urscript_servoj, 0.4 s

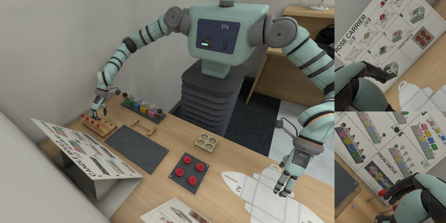R joints 32 61 -41 83 61 -52 46, 534 -397 911, 0 -1 -100, 100 -3 0, 28, tips 13 20 104, 20 61 106, 5 62 105. L joints 9 61 -8 108 68 -76 46, 450 400 982, 0 0 -100, -100 0 0, 81, tips 13 10 103, 18 -89 104, 3 -89 105. Torso joints 359. Base. Camera 813 236 1467, -60 -43 -67, -56 83 -3
servoj([0.5500, 1.0585, -0.7139, 1.4447, 1.0728, -0.9155, 0.8055]) # right
rq_move(166) # right
set_thumb([0.013, 0.020, 0.104]) # right
set_index([0.020, 0.061, 0.106]) # right
set_middle([0.005, 0.062, 0.105]) # right
servoj([0.1499, 1.0586, -0.1453, 1.8893, 1.1911, -1.3188, 0.8080]) # left
rq_move(0) # left
set_thumb([0.013, 0.010, 0.103]) # left
set_index([0.018, -0.089, 0.104]) # left
set_middle([0.003, -0.089, 0.105]) # left
set_torso([0.359])
set_base([0.000, 0.000, 0.0000])

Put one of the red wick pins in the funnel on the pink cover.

servoj([0.6693, 0.9462, -0.7401, 1.2337, 1.1191, -0.8991, 0.6875]) # right
rq_move(168) # right
set_thumb([0.013, 0.019, 0.104]) # right
set_index([0.020, 0.059, 0.106]) # right
set_middle([0.005, 0.059, 0.105]) # right
servoj([0.1459, 1.0603, -0.1427, 1.8937, 1.1914, -1.3180, 0.8094]) # left
set_base([0.000, 0.000, 0.0001])
